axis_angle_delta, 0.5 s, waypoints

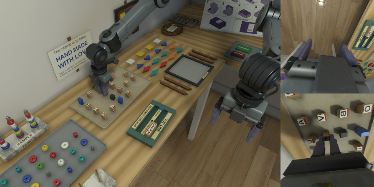R 329 -315 34, 1 0 -100, -3 100 0, 19. L 330 240 216, 0 0 -100, 0 -100 0, 94. Base. Camera 778 247 725, -56 -43 -71, -60 80 -1

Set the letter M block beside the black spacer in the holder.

right position: -0.1 0.2 2.1; rotation: 0.00 0.00 1.00 2.5; gripper: 1.1
left position: 0.0 0.0 0.0
base: 0.0 0.0 0.0
